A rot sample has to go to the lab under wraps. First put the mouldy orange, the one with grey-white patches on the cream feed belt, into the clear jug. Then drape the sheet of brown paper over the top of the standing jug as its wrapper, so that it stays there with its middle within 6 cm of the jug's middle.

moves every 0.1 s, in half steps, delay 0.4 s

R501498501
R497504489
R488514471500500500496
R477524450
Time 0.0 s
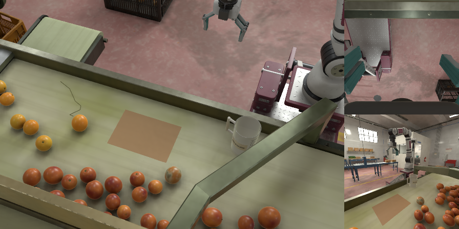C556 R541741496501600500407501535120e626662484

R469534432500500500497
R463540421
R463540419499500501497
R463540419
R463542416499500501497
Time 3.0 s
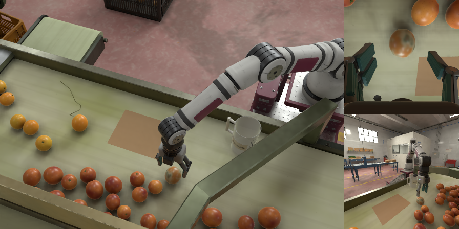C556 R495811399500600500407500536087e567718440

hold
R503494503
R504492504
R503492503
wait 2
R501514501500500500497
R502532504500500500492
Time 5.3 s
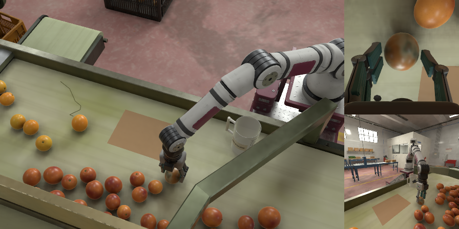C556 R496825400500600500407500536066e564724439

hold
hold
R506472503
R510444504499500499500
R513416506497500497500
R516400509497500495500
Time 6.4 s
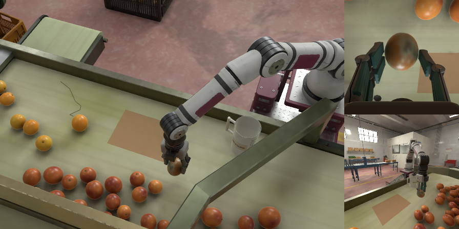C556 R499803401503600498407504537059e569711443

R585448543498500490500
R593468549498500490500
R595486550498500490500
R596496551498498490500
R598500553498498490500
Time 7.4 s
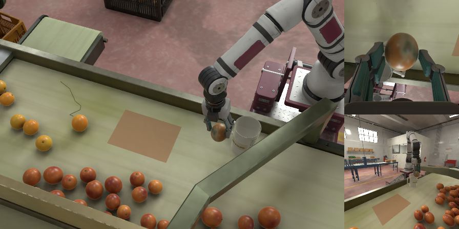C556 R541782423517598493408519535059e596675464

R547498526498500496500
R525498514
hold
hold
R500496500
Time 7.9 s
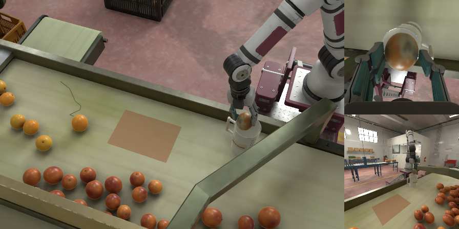C556 R561783434523597491410525534059e609668471

hold
hold
R506516503
R511534502
R513544501
R513546501
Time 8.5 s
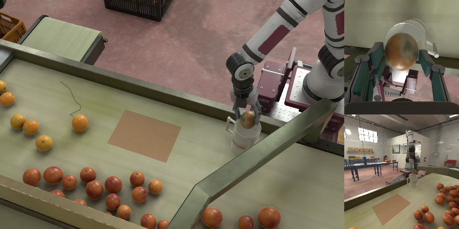C556 R562783435524597491410526534059e609668471

R510536501
R510526501
R507520501
R506516500500498500510
R503508500500500500504
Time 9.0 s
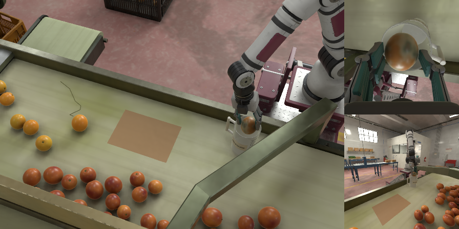C556 R565794435524597491410526534059e604670469

R503500500500500500500
hold
hold
hold
R495472503
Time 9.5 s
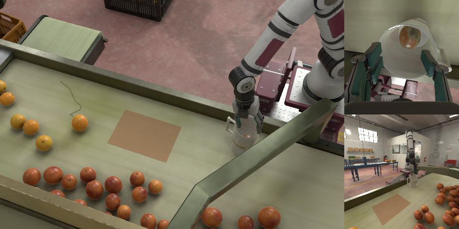C556 R566798435524597491410526534063e601672468

R486446506
R471428512499502501500
R451426516497502503500
R423450520495504506500
R401484521492506509500
R394504523489508509500
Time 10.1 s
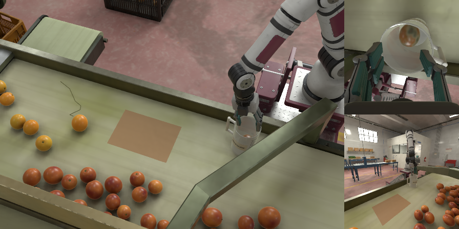C556 R564791435524597491409525534063e606669470

R394510523488508511500e442530523
R392514525488508513500
R394516523491508513497
R395522522491508513500
R396530523489508512500
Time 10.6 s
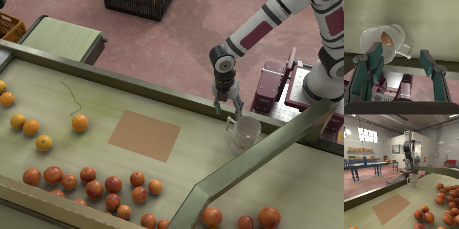C556 R540784441517597483410522537063e596674475

R399538523489508512500
R401544521491508513500
R405550520491508513500
R409556521491508510500
R412560518491508510500
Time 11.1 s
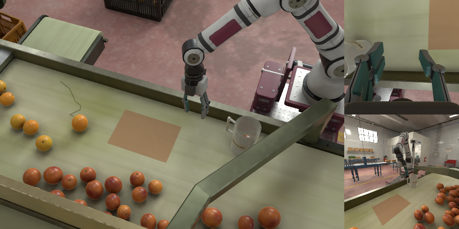C556 R511790447505596473411517542060e579686480

R415562518492506512500
R417562517492506512500
R423560517492506512500
R441546512492506509500
R456532507495504506500
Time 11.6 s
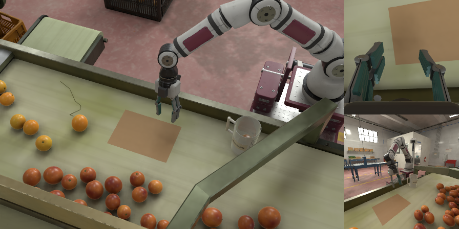C556 R485806452494593465412512546060e563706485

R478514504499502504500
R496504502
hold
hold
R501498499
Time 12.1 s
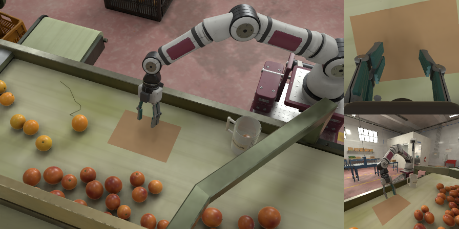C556 R468819456487591460414509549060e555723488

R500514494
R499530489
R499540486
R498538485
R496536486
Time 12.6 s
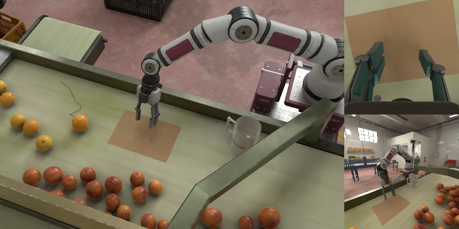C556 R468820455486591460414508550060e554724487

R497530489
R501522496
R503510500
R503506500
hold
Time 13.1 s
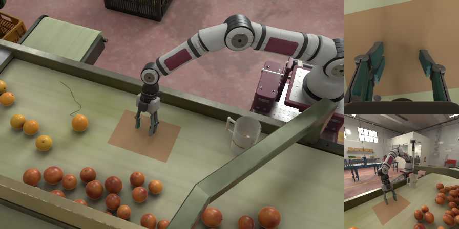C556 R467831452486591460414509550060e551733485

hold
hold
hold
R503506500500502500493
R503504500499502499500
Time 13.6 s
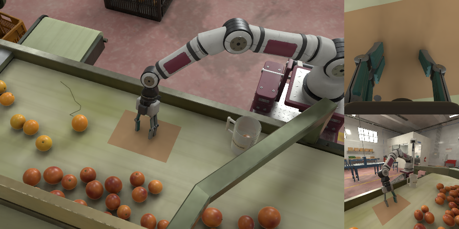C556 R467833451486591460414508550060e551734485

R503504500499502499490
R503506503500504497500
R503506503500504497490
R503504503500504497490
R503506503500506497491
R501506501498508496500
R500506503498510496490
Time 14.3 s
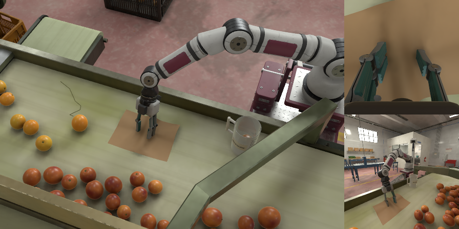C556 R466833451486591460415510552048e551734485

R500504503498510496500
R501504501498510496490
R501506501500508497500
R501506501501506499492
R501506501501504499493
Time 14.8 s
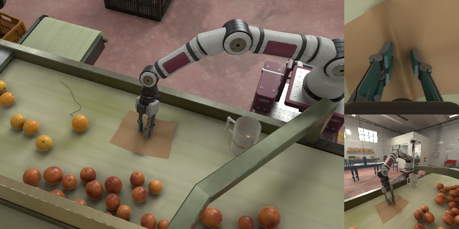C556 R466833451487590459419514557024e551735485

R502506504500504500495
R503506503500502500500
hold
hold
hold
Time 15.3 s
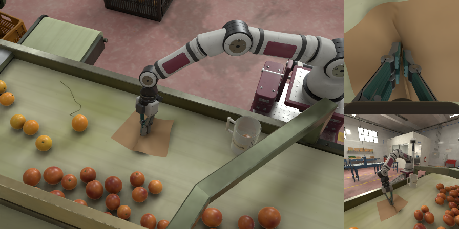C556 R466833451487591460423517562006e551735484

hold
R507482504
R517456505500498500500
R529424504500490500500
R543408506500482500500
R553400510500474500500
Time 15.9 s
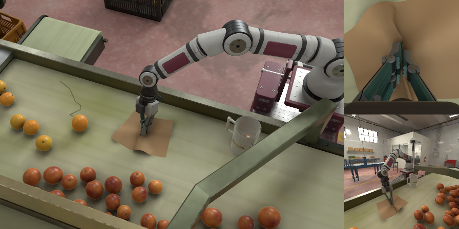C556 R466833451487591460424517562002e551733484

R559404509500468500500
R563404508501462499500
R564410509500462497500
R564420509500462497500
R564432512500462500500
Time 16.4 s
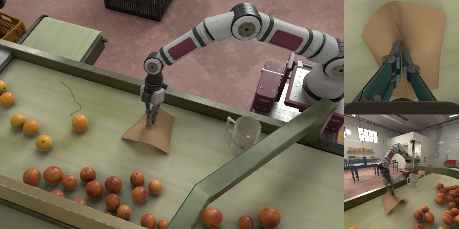C556 R476812453493591458415516550002e559713488

R566448510500462500500
R566458510500462497500
R566468510500460497500
R564478512500462500500
R566486510500462500500
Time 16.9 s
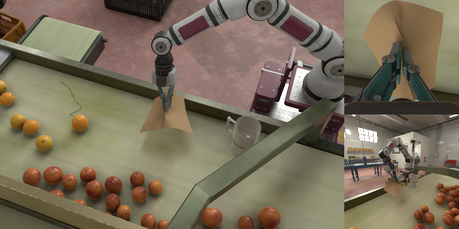C556 R493791456507591459403516518002e569698492

R566492510501462499500
R564494512501462499500
R564496512500462500500
R563498511500464500500
R560498511501466499500
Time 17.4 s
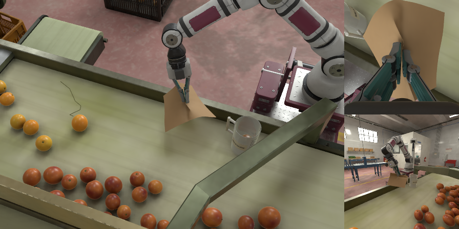C556 R510785459521591464403516483002e576690494

R549496509501472499500
R533496505500480500500
R519496503
hold
hold
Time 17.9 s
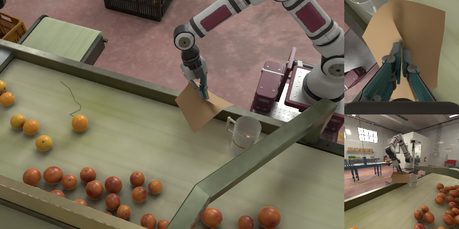C556 R527785462532591473414516452002e582685495

R500498500
hold
hold
hold
hold
R501498499
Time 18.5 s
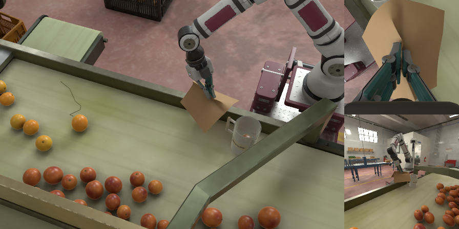C556 R530785462534591475417516447002e583684495

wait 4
R520498486
R544500469
R564500452500498500500
R576500442
R579502439
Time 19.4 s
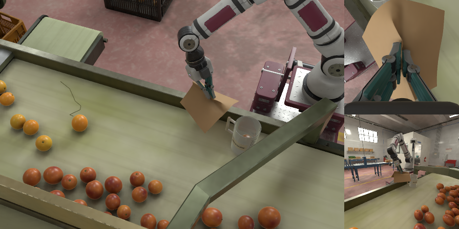C556 R531786461534591475417516447002e583684494

R577506440
R568510448
R558514456
R547518462
R539520468
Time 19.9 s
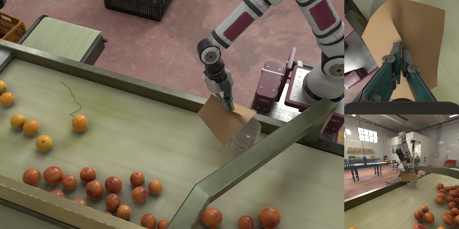C556 R550787445534591475417516446002e593676488

R527522479
R515524492
R507526498
R503524500
hold
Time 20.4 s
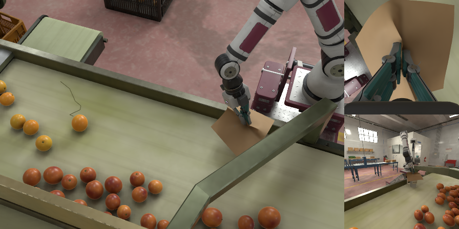C556 R562793436534591475417516446002e594675484

R501504501
hold
hold
hold
R501498501499498501511
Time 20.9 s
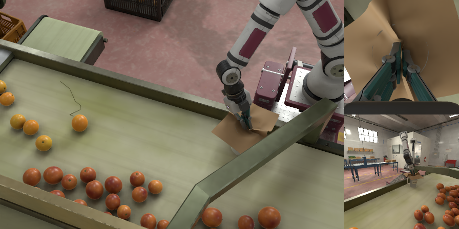C556 R563798435534591475417516446002e591677484

R501496501499496501522
R501496501497496500500
R501494501497496500517
R501494501497492503500
R501494501496490504513
R501494501495488503500
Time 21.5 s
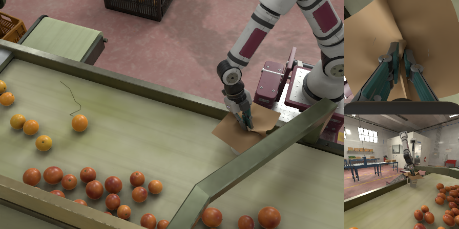C556 R563798435534591475418516445024e591677484

R501494501495490503500
R500486503497494503500
R497476506
R497472506
R496470504
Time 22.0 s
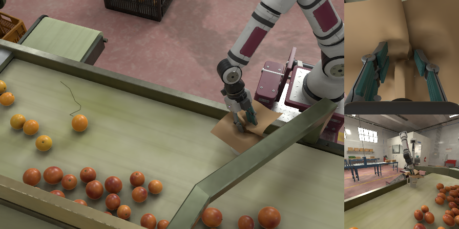C556 R563797436534591475423511437046e592676486

R495466506
R491460510500500500508
R480444517
R470426524500500500513
R466416529
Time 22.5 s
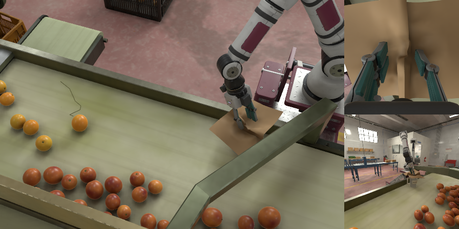C556 R562791437533591475424510436046e596673486

R465416530500500500504
R472432526
R481452518
R491476508
R497492503
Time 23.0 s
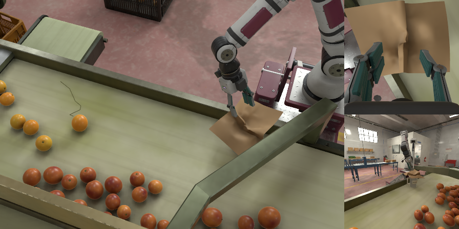C556 R555773443533591475424510436065e604670487

hold
hold
hold
hold
hold
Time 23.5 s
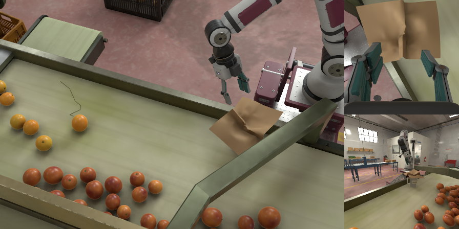C556 R551764446533591475424510436066e605669488

hold
hold
hold
hold
hold
